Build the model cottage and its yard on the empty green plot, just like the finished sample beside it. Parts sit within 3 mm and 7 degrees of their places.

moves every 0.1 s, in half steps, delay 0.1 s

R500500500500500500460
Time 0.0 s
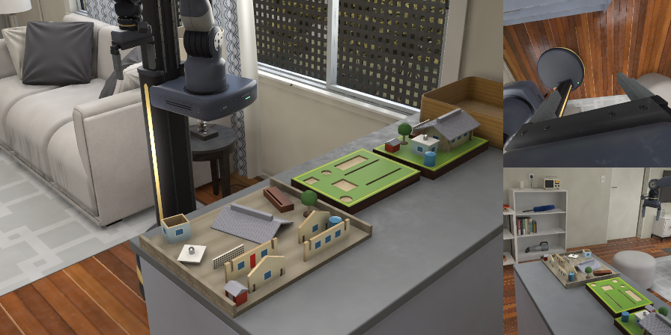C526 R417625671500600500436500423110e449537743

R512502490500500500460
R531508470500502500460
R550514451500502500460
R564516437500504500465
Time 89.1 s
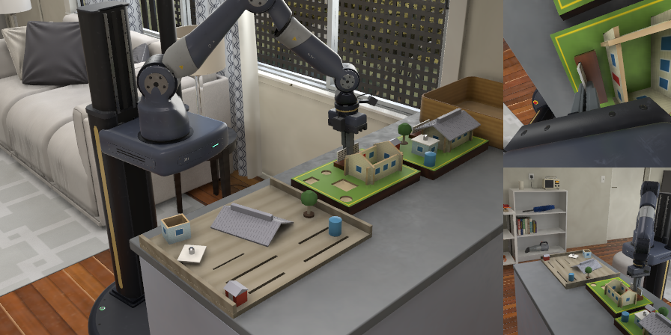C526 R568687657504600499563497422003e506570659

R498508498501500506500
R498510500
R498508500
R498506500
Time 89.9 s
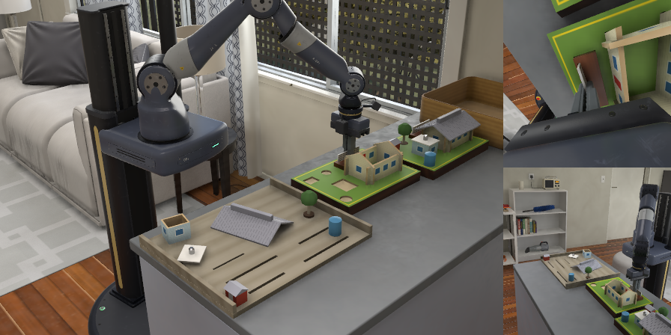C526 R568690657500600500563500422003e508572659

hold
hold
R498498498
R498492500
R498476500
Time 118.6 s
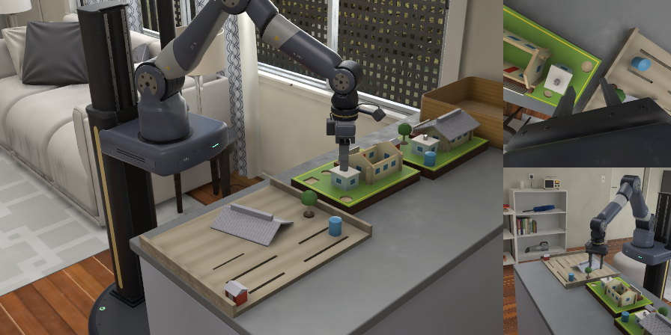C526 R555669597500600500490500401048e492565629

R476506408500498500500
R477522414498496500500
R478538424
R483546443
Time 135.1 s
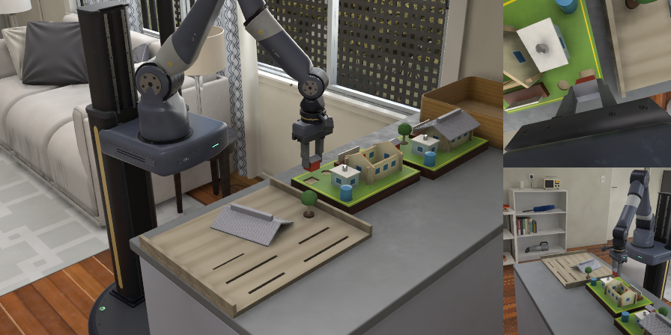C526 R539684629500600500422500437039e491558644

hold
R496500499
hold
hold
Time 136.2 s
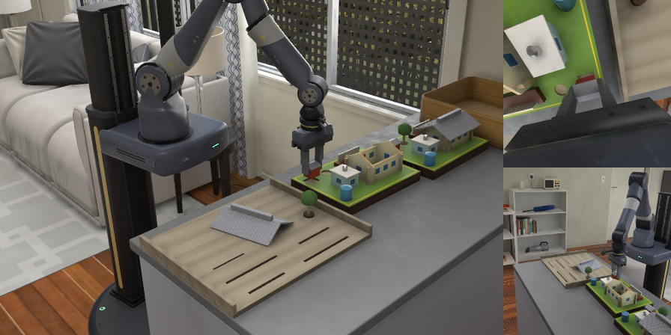C526 R539686628500600500422500437039e492558643

R497512496486502500500
R496512497486500500500
R498508500490500501500
R498508500494500499500
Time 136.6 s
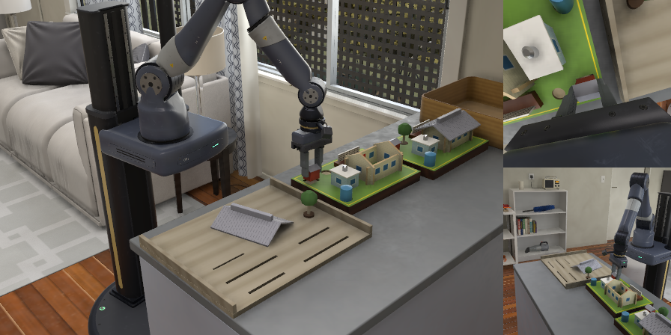C526 R538688628499600492422494438039e494560645

R498506500
R498504502
R499500504
R499502506
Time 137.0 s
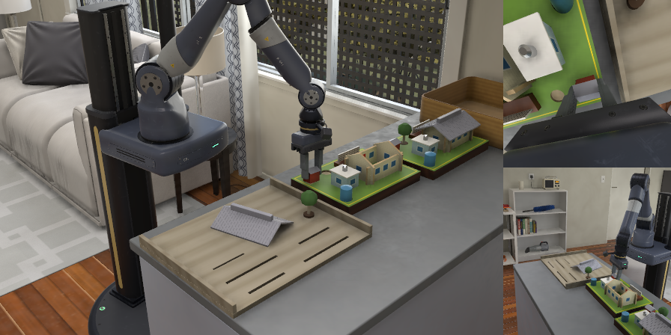C526 R538690628500600490422494438039e495560646

R499500504502500500500
R498500502506500499500
R498500500512500500500
R498502500514500500500
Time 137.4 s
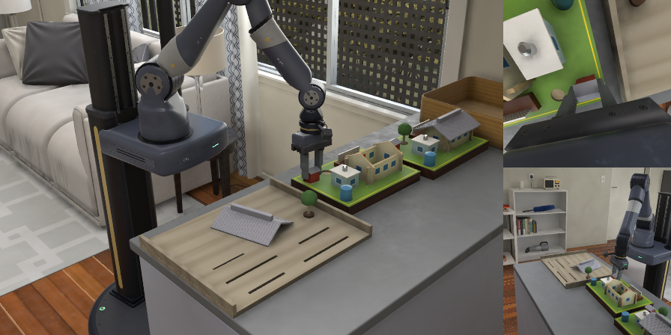C526 R538690629500600493422496437039e495561644

R498504498512500498500
R498504498
R498504498
hold
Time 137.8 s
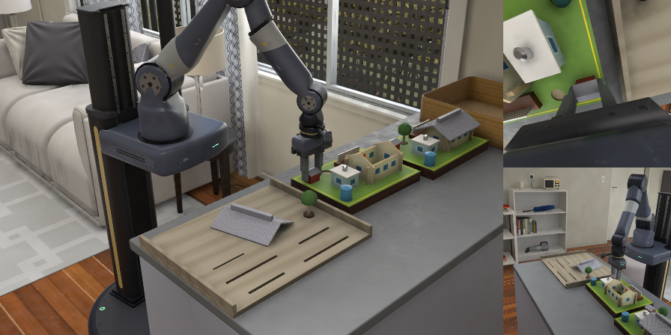C526 R539691628501600500422501437039e495561642

R498502498
R498502500500500500500
hold
R498498500
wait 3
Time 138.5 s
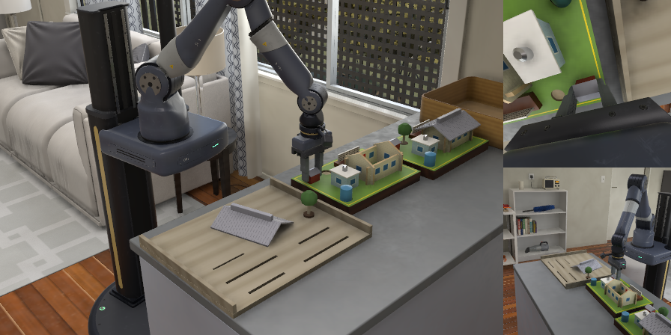C526 R539691628500600500422500437039e495561642

R498500500500500500519
hold
hold
R498498500
hold
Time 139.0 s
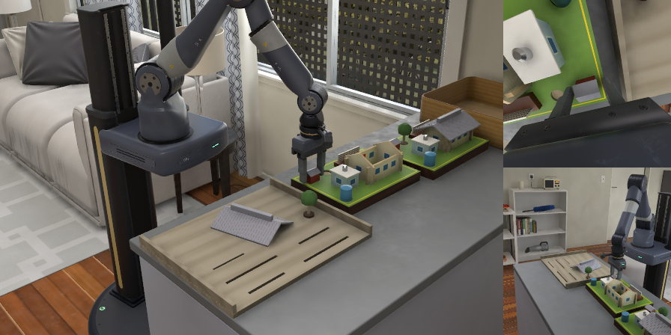C526 R539691628500600500422500437058e495562642

R498494500
R496490497
R496474497
R498456500
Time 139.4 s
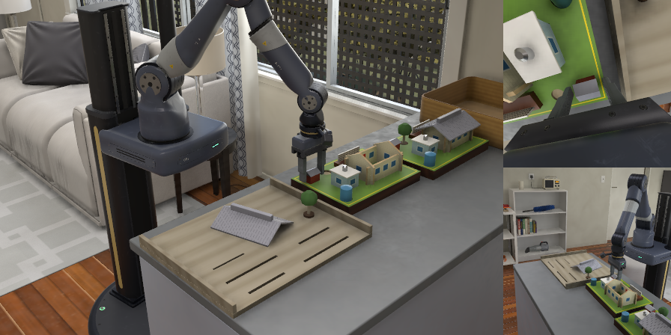C526 R538690628500600500422500437058e493560642

R498434498
R497422490
R493434461
R489458430500498500500
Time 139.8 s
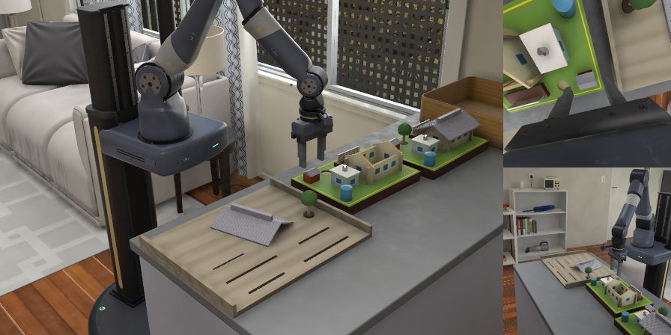C526 R538675626500600500422500437058e485553644

R486478409
R485492405500498502500
R486502407
R488510412500498500500
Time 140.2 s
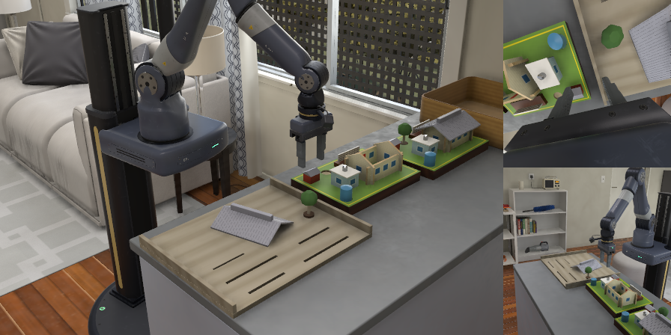C526 R536671607500600500423500436058e483554634

R488516422
R490520438498498500500
R492518455
R494514469
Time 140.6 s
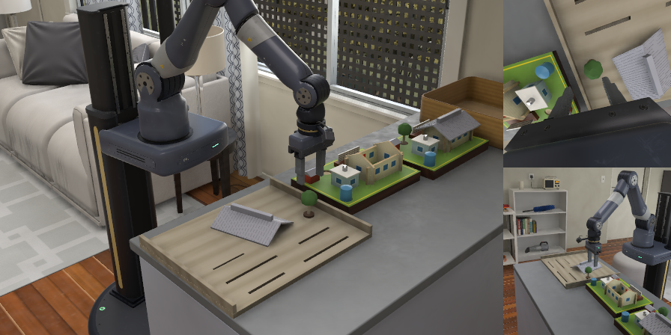C526 R534675591500600500424500435058e484559626

R496508483
hold
hold
hold
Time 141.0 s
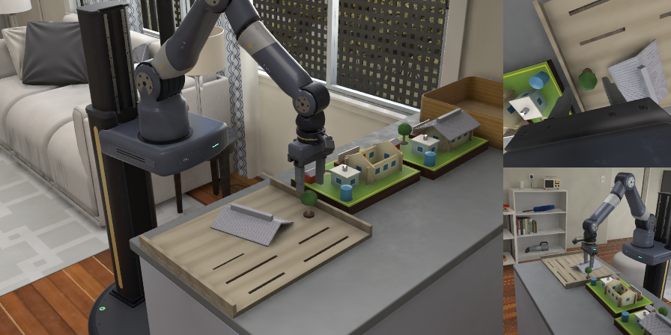C526 R534677588500600500424500435058e484560624

hold
hold
R498500502
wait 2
R496514501
R496528501
R496536499
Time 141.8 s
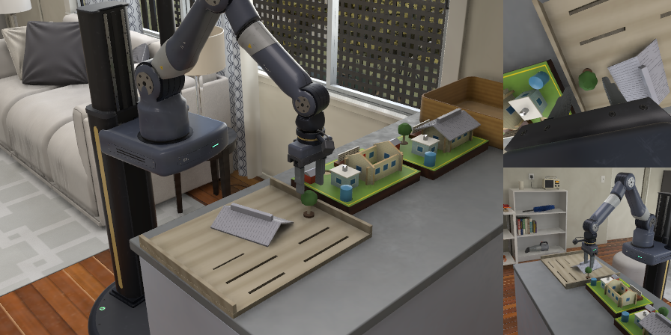C526 R533679588500600500424500435058e485562623

R496536499
R498532502
R498526502
R498520500
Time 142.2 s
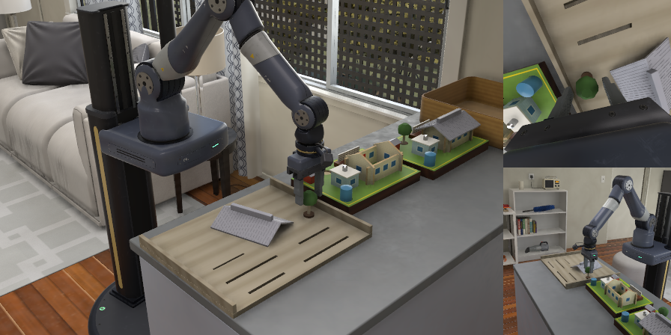C526 R533687588500600500424500435058e488566621

R498514500
hold
hold
hold
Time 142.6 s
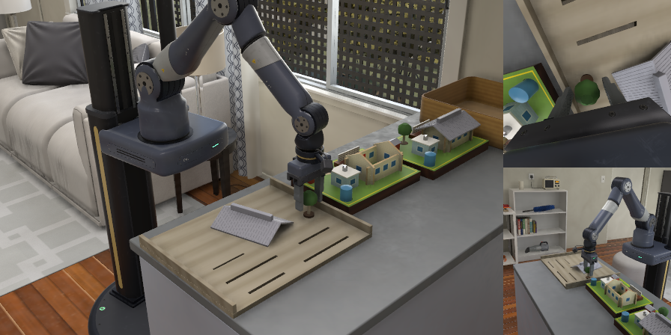C526 R533689588500600500424500435058e489567621

R498498502500500500472
hold
R498500500
hold
hold
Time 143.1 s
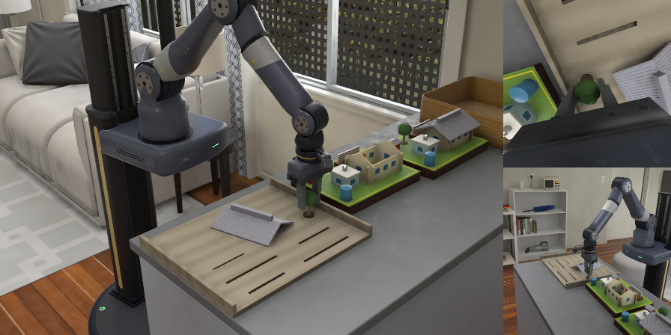C526 R533689588500600500424500435040e489567621

hold
R498486500
R498462500
R499434504
R501414508
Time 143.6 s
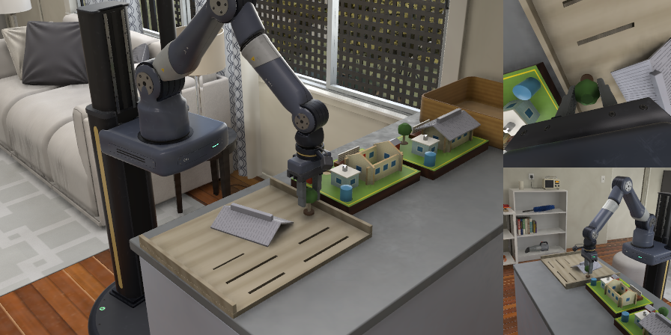C526 R533684588500600500424500435040e486563623

R504404519
R510404534
R517420555502502500500
R522450574
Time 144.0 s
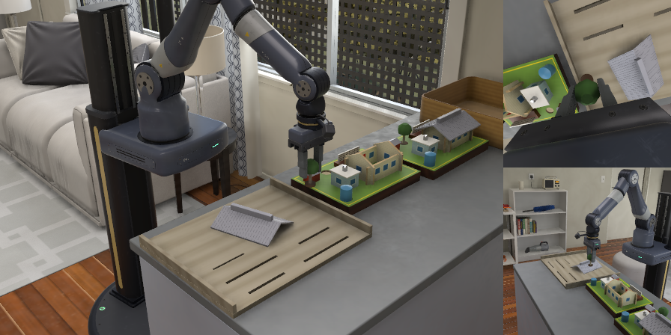C526 R535664593500600500424500435040e479553632

R528472591
R531488597
R533496599500502498500
R531500599
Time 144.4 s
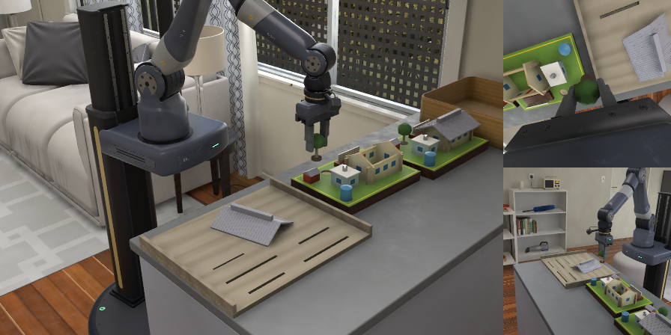C526 R541659613500600500423500436040e480550643

R531504599
R531508597
R525528580
R515558552
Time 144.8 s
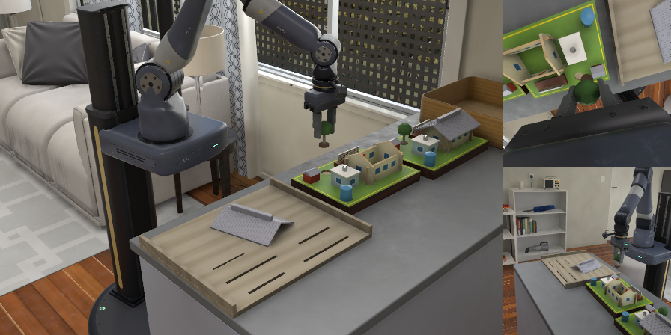C526 R548661635500600500423500436040e484551651

R507576525502502500500
R501576508
R498562500
R498544500
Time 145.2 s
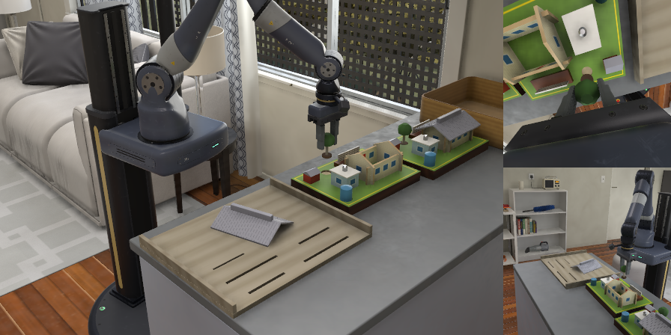C526 R550676640500600501422500437040e493558651

R498526500
hold
R496500497
hold
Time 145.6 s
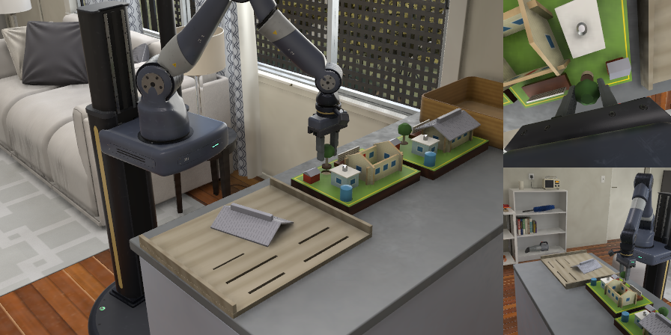C526 R550681640500600501422500437040e495560650

R498498500
R498502500496500497500
R498510498491500493500
R496512499489500492500
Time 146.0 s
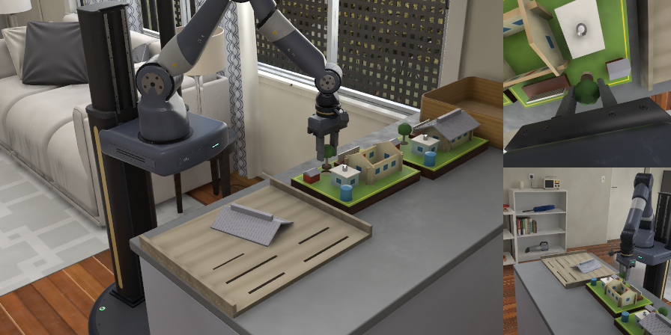C526 R550682640501600499422500437040e495559651

R496510501489500492500
R498506502493500493500
R496506501
R496504499
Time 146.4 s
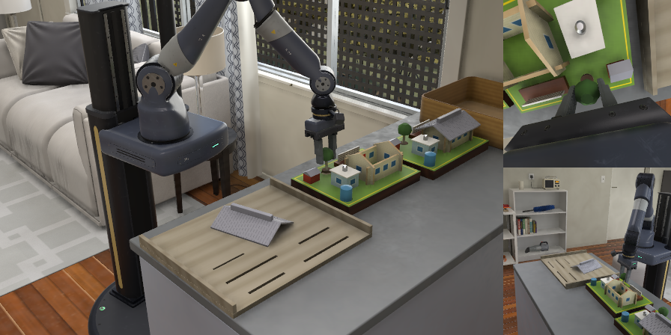C526 R550684640506599492422500437040e495559653

R496502501
hold
R496500503
R496500501504500503500
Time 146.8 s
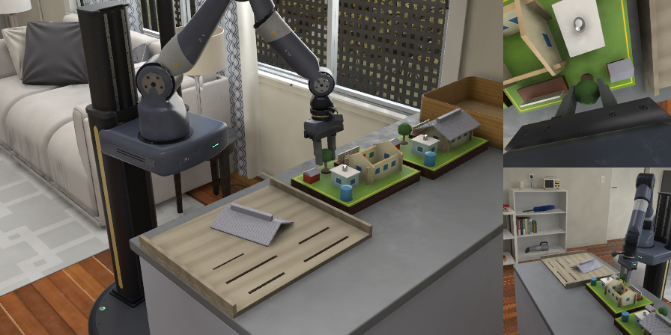C526 R550685641506599492422500437040e495559653

R498500500507500507500
R499500496511500510500
R501502496511500508500
R501504496507500505500
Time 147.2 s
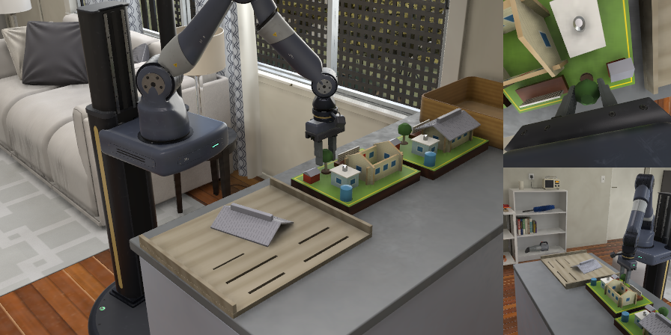C526 R550685640501600498422500437040e497561650

R501506496
hold
hold
R498500500500500498516
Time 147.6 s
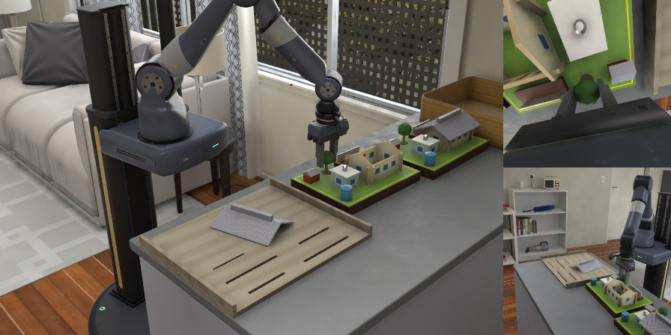C526 R550686640499600500422500437040e498562650

hold
hold
hold
hold
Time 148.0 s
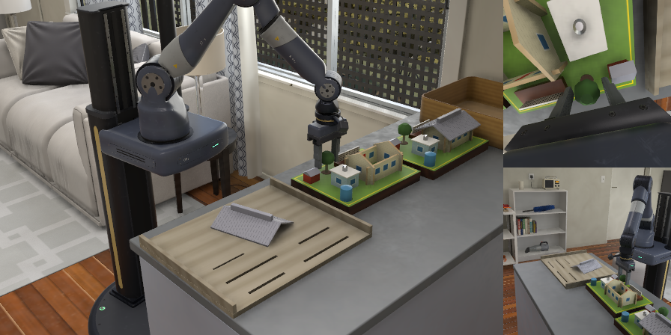C526 R550687640500600501422500437056e498562650

R498492500
R498484500
R498464500
R496444497
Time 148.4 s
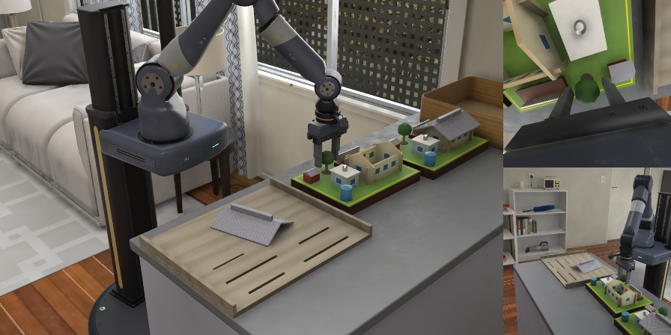C526 R550684640500600500422500437056e496560650

R489424488500498500500
R479416477500496500500
R456440454500492500500
R437474429500490500500
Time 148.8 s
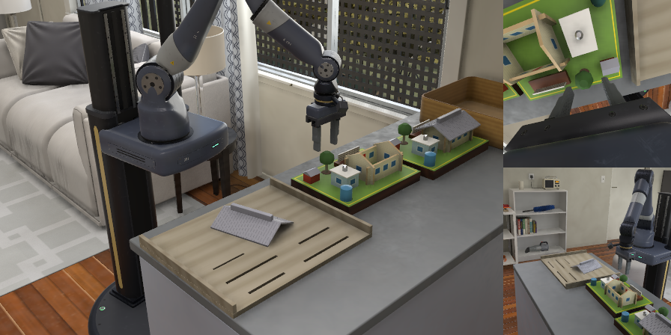C526 R547668636500600500424501435056e485552649

R426492417500490500500
R425496415500488500500
R426500419498488500500
R426502417498488502500
